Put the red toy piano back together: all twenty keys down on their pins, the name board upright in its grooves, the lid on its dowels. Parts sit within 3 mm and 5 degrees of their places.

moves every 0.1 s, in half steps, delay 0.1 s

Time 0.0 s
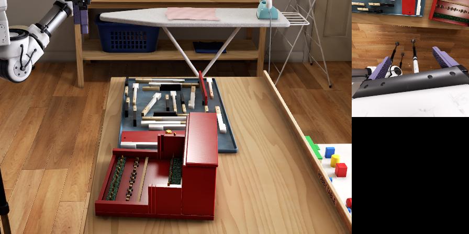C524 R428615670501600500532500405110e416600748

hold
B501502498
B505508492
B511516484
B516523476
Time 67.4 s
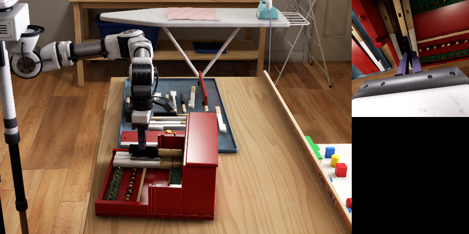C524 R477693622501600500494500400010e464638712

R502504501
hold
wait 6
R502502501
R504506501
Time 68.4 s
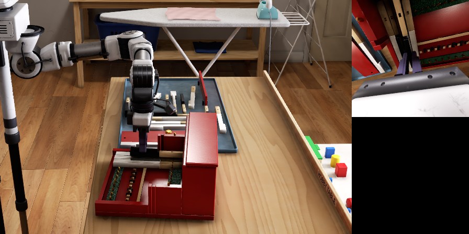C524 R477694622501600500494500400010e465639712

R504510499
R502512499
R500512500500502500500
R500512500
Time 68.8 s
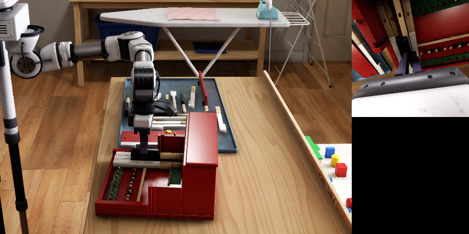C524 R478695622501600500494500400010e465640712

R500512500
R500512500
R500512500
R500512500
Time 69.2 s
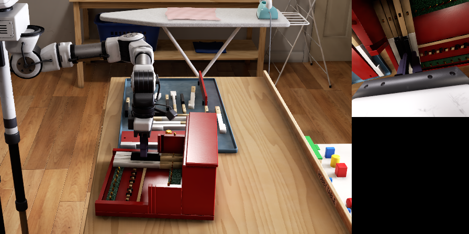C524 R478698622501600500493500400010e465641712

R500512500
R500512500
R500508500
R500504500
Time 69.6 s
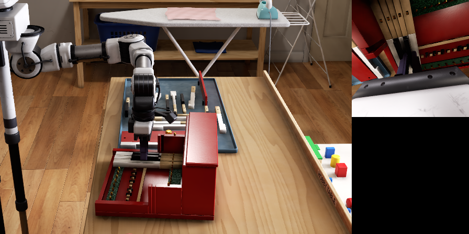C524 R478701622501600500493500400010e465642712

hold
hold
R500500500500500500510
R500500500502500501504
hold
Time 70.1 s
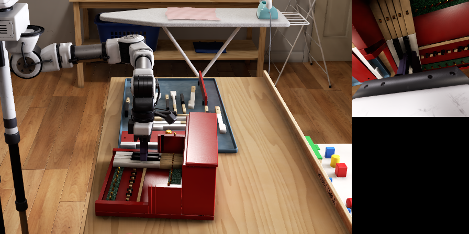C524 R478701622501600500493500400010e465642712

hold
hold
hold
R500498500
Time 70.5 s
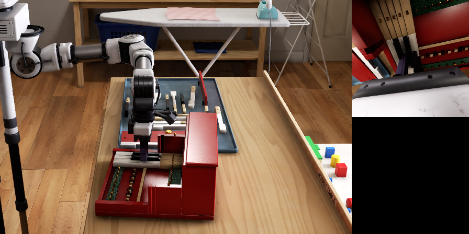C524 R478701622501600501493501400014e465642712

R500488500
R501476504
R502468515
R502468534498498499506
